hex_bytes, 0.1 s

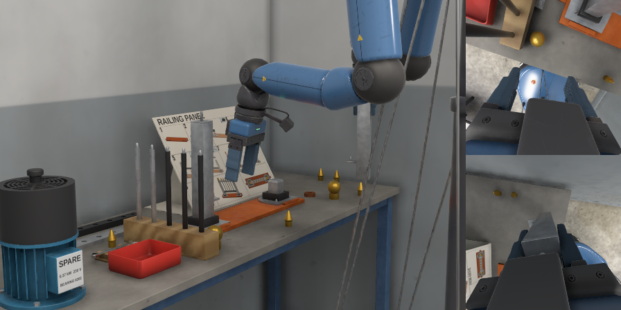R 411 228 2154, 8 97 24, 95 0 -31, 45. L 14 301 1538, -16 98 8, 46 0 89, 73. Base. Camera 483, 0 17 99, 100 1 0

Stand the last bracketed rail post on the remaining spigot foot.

76A7467998367FE715A1F800800800800800800388800800800
